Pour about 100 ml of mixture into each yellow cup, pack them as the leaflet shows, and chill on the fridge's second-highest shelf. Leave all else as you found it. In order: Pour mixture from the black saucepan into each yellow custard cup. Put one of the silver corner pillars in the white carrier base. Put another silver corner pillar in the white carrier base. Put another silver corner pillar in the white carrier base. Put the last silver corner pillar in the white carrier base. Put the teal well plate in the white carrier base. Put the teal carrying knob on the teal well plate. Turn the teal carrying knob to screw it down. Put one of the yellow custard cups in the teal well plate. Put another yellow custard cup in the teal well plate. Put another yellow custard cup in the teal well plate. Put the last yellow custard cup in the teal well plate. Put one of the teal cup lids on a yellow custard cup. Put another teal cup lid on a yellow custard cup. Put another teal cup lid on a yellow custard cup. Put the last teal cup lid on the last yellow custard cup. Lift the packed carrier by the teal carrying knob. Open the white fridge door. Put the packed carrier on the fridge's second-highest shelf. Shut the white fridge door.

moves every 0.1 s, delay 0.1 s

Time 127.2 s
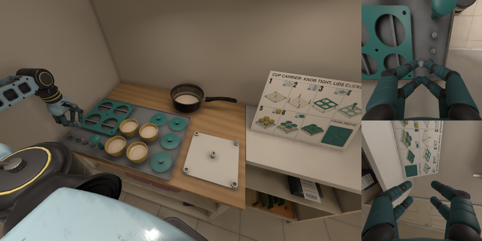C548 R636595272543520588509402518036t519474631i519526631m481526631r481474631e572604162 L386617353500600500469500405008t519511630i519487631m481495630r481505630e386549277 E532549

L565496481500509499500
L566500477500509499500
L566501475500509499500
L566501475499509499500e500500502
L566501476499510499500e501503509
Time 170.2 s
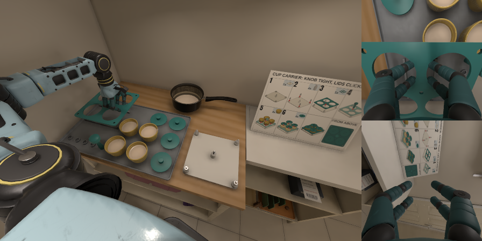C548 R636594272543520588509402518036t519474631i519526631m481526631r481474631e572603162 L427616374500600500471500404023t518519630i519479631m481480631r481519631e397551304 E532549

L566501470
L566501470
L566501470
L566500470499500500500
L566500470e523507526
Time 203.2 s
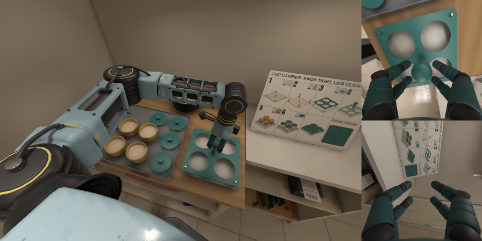C548 R636595272543520588509402518036t519474631i519526631m481526631r481474631e571603162 L537616324500600500530500595041t519528631i519471631m481472631r481529631e461557333 E532549

L499500500500430500500
L499499499500430500500e500501500
L499499499500429500500
L499499499500429500500
L499500499500429500500
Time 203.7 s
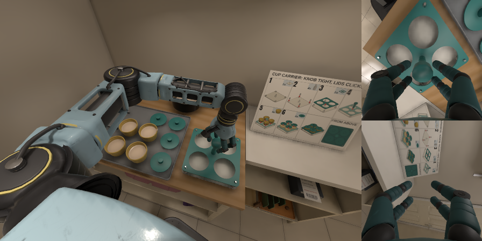C548 R636595272543520588509402518036t519474631i519526631m481526631r481474631e571603162 L537616324500600500441500581041t519528631i519471631m481472631r481529631e461558333 E532549

L499500500500430500500
L498500500500430500500e499501500
L498499500500430500500
L499499500501429500500
L499499499500429500500
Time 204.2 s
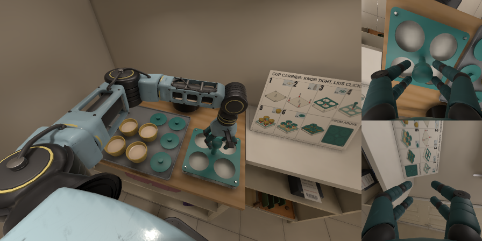C548 R636594272543520588509402518036t519474631i519526631m481526631r481474631e571603162 L537616324500600500402500480041t519528631i519471631m481472631r481529631e461559333 E532549

L499500499500429500500
L499499499500429500500e498502500
L498500500501430500500
L499500500501430500500
L499500499501430500500
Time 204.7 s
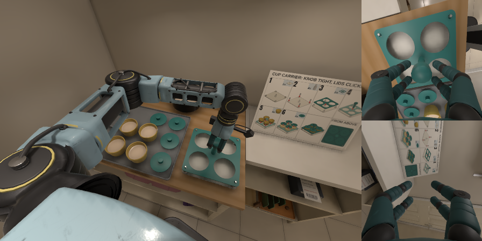C548 R636594272543520588509402518036t519474631i519526631m481526631r481474631e571603162 L537616324500600500468500405041t519528631i519471631m481472631r481529631e461561333 E532549

L499499499500429500500
L499499499500429499500e499502500
L499500500500429500500
L499500500501433500500
L499499500501453500500
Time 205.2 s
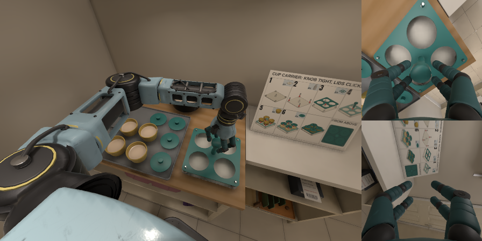C548 R636594272543520588509402518036t519474631i519526631m481526631r481474631e571603162 L537616324500600500558500419041t519528631i519471631m481472631r481529631e461562333 E532549

L499499499501475500500
L499499499500492500500
Lt500495500i500505500m500505500r500496500
hold
Lt500495500r500496500
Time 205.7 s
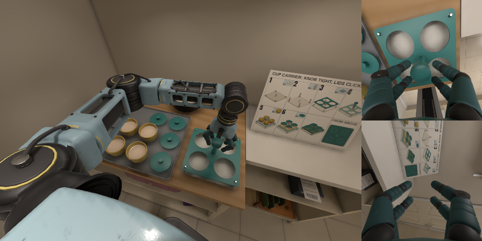C548 R636594272543520588509402518036t519474631i519526631m481526631r481474631e571603162 L537615324500600500586500450037t519526631i519473631m481474631r481527631e461563333 E532549

Lt500495500i500505500m500505500r500496500
Lt500495500i500505500m500505500r500496500
Lt500495500i500505500r500496500
Lt500495500i500499500m500499500r500496500
Lt500500499r500496501
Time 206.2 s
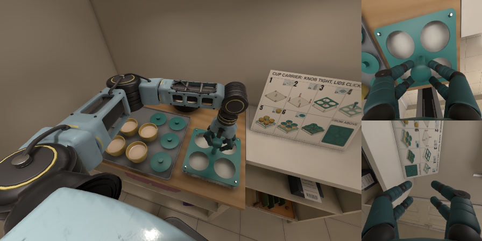C548 R636594272543520588509402518036t519474631i519526631m481526631r481474631e571603162 L537615324500600500586500449026t519520631i519478631m481478631r481522631e461563333 E532549

Lt500501500r500496501
Lr500496501
L498500500r500495500
Lt500499500i500502500m500502500r500497499
Lt500489496i500516495m500516495r500484493
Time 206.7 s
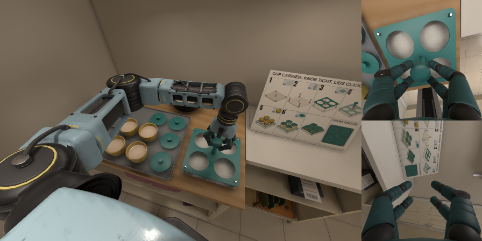C548 R636594272543520588509402518036t519474631i519526631m481526631r481474631e571603162 L537615324500600500586500449028t519520631i519476631m481476631r481518632e461563333 E532549

Lt500480492i500529488m500529488r500471485
L499499500500504500500t500480491i500530486m500530486r500470483
L499499500500523500500t500483492m500528487r500471484
L499499500500546500500
L499499500500563499500t499483492i500530485m500529486r500469483e500493501
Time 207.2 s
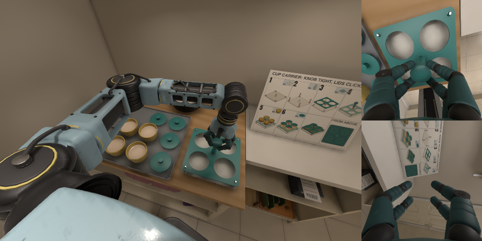C548 R636594272543520588509402518036t519474631i519526631m481526631r481474631e571603162 L537616324499600500579500438020t519516630i519480630m481481630r481515631e461563333 E532549

L499498500500569499500t499481491i500533483m500532483r500466480
L499498500500571499500t499478489i500537479m500536479r500463476
L499498500500571500500t499477488i500538477m500537477r500462474
L500498500500571500500m500537478
L500498500499571500500
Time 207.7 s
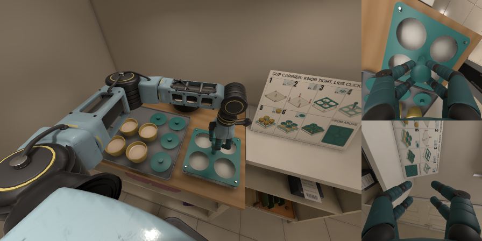C548 R636594272543520588509402518036t519474631i519526631m481526631r481474631e571603162 L537616324499600500490500401019t520515629i519480630m481481630r481515631e461561333 E532549

L500498499499571500500e499493501
L500498499499571500500
L499498499500571500500
L499498499499570500500
L499498499499570500500
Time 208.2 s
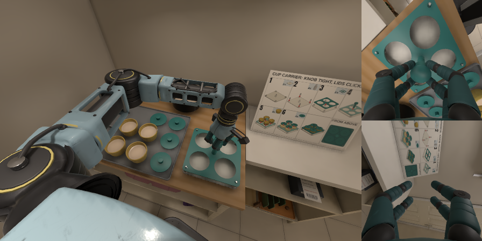C548 R636594272543520588509402518036t519474631i519526631m481526631r481474631e571603162 L537616324500600500409500459019t520515629i519480630m481481630r481515630e461560333 E532549

L499498498499570500500e502496500
L499498498500571500500
L499498498500571500500
L499498499500571500500
L499498499500571500500e500494501
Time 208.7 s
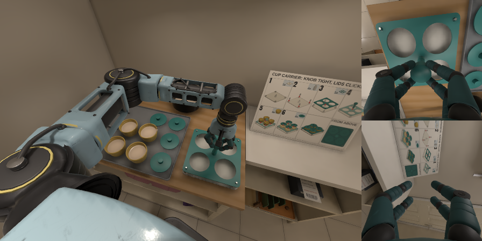C548 R636595272543520588509402518036t519474631i519526631m481526631r481474631e571603162 L537617324500600500413500549019t520515629i519480630m481482630r481515630e461559333 E532549

L499498500500571500500
L499498499500571500500
L498498499500571501500
L498498499500570500500
L498498500500570500500e501495500
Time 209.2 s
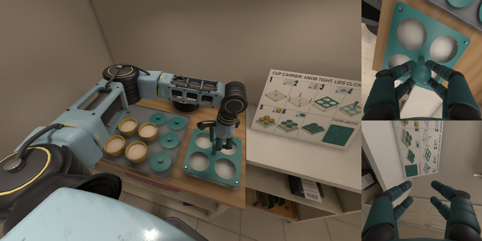C548 R636594272543520588509402518036t519474631i519526631m481526631r481474631e571603162 L537615324500600500510500600019t520515629i519480630m481482630r481515630e461557333 E532549

L499498500500570500500
L499498500500571500500
L499497499500567500500
L499497499500548500500t498478489i501538477m501536478r501462474
hold
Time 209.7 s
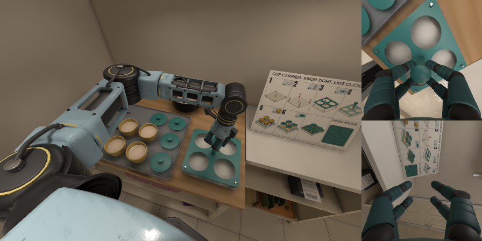C548 R636594272543520588509402518036t519474631i519526631m481526631r481474631e571603162 L537616324500600499590501544019t520515629i519480630m481481630r481515630e461557333 E532549

hold
Lt499483493i501531484m501530485r501469482
Lt499486494i501528487m501526487r501472485
Lt499489496i501521491m501520491r501478490
Lt500496499i500508498m500507498r500492498
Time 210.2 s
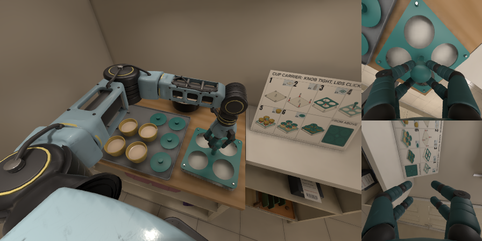C548 R636594272543520588509402518036t519474631i519526631m481526631r481474631e571603162 L537616324500600500595500532019t519516630i519480630m481481630r481516631e461557333 E532549

Lt500501500i500499500m500499500r500501500
Lt500503500i500497500m500497500r500503500
Lt500504500i500496500m500496500r500505500
Lt499510500i500492500m500492500r500511499
Lt499511500i500491500m500491500r500512499
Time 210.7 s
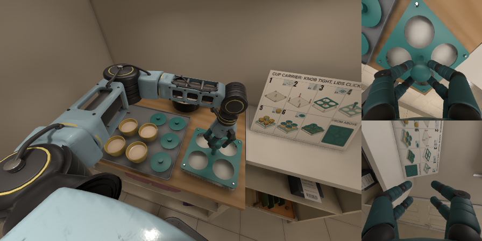C548 R636594272543520588509402518036t519474631i519526631m481526631r481474631e571603162 L537616324500600500595500532028t520520630i519476631m481477631r481520631e461556333 E532549

L498500500t499508501i500495500m500496500r500507500
Lt500503501i500500501
Li500502500
L499500499500497500500t500499500
L499500499501478500500e501498500
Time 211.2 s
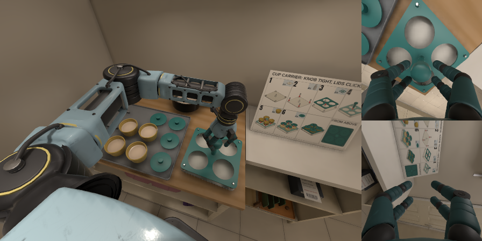C548 R636594272543520588509402518036t519474631i519526631m481526631r481474631e571603162 L537616324500600500595501532041t519529631i519471631m481471631r481528631e461556333 E532549

L499500500501455500500
L499499500501438500500
L499499500500431500500
L499499499500430500500e500501500
L499500499500429500500
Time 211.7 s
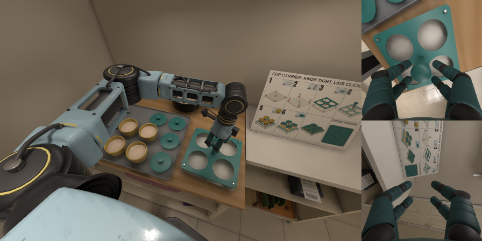C548 R636594272543520588509402518036t519474631i519526631m481526631r481474631e571603162 L537616324500600500550500587040t519528631i519472631m481471631r481528631e461557333 E532549

L499500499500429500500
L499500500500429500500
L499500500500429500500e499501500
L499500500500430500500
L499499499501430500500
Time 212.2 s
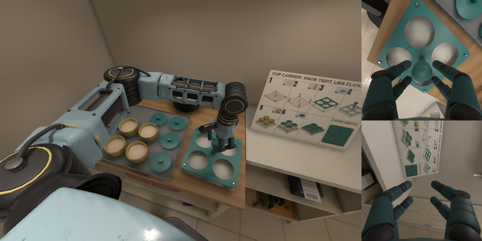C548 R636594272543520588509402518036t519474631i519526631m481526631r481474631e571603162 L537616324500600500450500586040t519528631i519472631m481471631r481528631e461558333 E532549

L499499499501430500500
L499499499500429500500
L499499500500429499500e498502500
L499500500500429499500
L499500500500430500500
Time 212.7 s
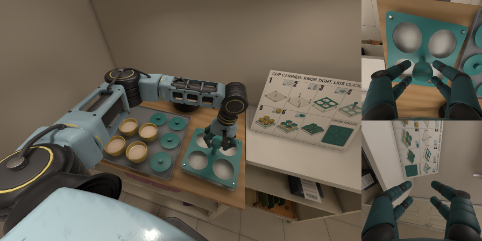C548 R636594272543520588509402518036t519474631i519526631m481526631r481474631e571603162 L537616324500600500401500511040t519528631i519472631m481471631r481528631e461559333 E532549

L498500499500430500500
L499499499500430500500e499501500
L499499499501429500500
L499500500500429500500
L499500500500429500500
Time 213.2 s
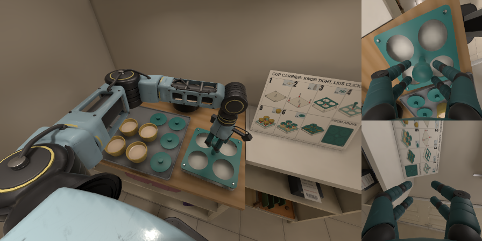C548 R636594272543520588509402518036t519474631i519526631m481526631r481474631e571603162 L537616324500600500449500414040t519528631i519472631m481471631r481528631e461560333 E532549

L498500500500430500500
L498499499501430500500e499502500
L499499499501430500500
L499499499501429500500
L499499500500433500500
